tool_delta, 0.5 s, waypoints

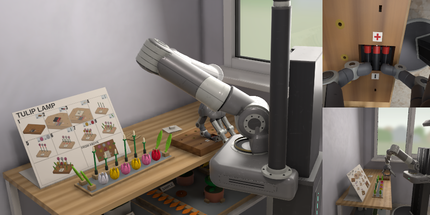R 171 777 1777, 0 100 0, 67 0 -74, 16, tips 0 -21 158, 30 124 158, 0 19 160, -30 125 157. Base. Camera 1608, -2 33 94, 100 6 0

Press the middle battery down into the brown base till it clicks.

R500500501500500500488t500502500i500501499m500491500r500501500 B500500500
